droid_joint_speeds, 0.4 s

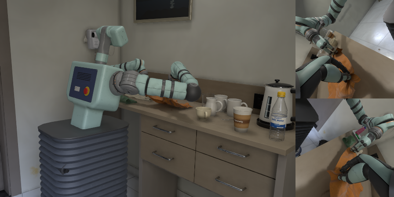R joints 70 65 -36 115 125 -86 -4, 481 -133 932, 12 0 -99, 3 100 0, 0, tips 14 35 105, 19 46 105, 3 42 106. L joints 85 52 -52 111 115 -79 5, 480 25 930, 11 0 -99, 0 100 0, 0, tips 15 -39 105, 17 -49 105, 3 -39 106. Torso joints 151. Base. Camera -782 -1291 1259, 68 71 -20, 73 -69 2

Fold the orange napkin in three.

[-0.16, 0.03, -0.04, 0.19, -0.08, 0.10, 0.08, 1.00, 0.000, 0.000, 0.000, 0.000, 0.000, 0.000, 0.000, 0.000, 0.000, -0.16, 0.04, -0.04, 0.20, -0.09, 0.10, 0.10, 1.00, 0.000, 0.000, 0.000, 0.000, 0.000, 0.000, 0.000, 0.000, 0.000, 0.000, 0.000, 0.000, 0.000]
